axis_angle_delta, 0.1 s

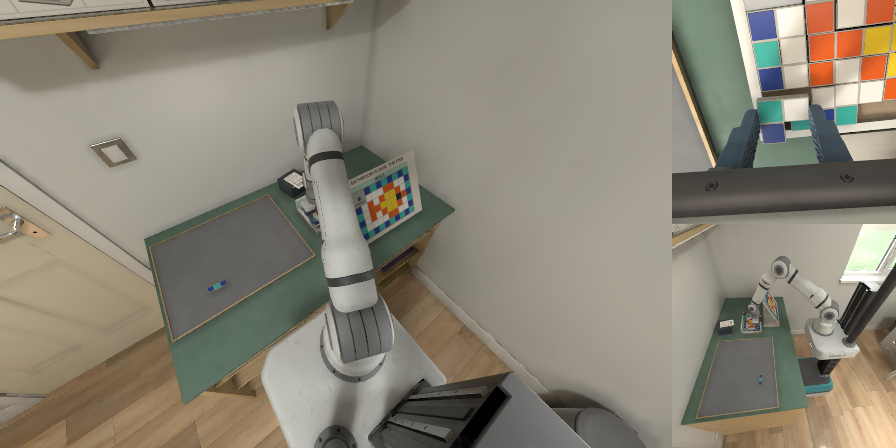R 567 -205 57, -1 1 -100, -2 -100 -1, 43. Base. Head -36 51. Camera -15 105 827, 51 -37 -78, -58 -81 0

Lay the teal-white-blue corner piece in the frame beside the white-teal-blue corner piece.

position: 0.1 -0.3 -0.2; rotation: -0.21 0.06 0.98 2.0; gripper: 4.0
base: 0.0 0.0 0.0
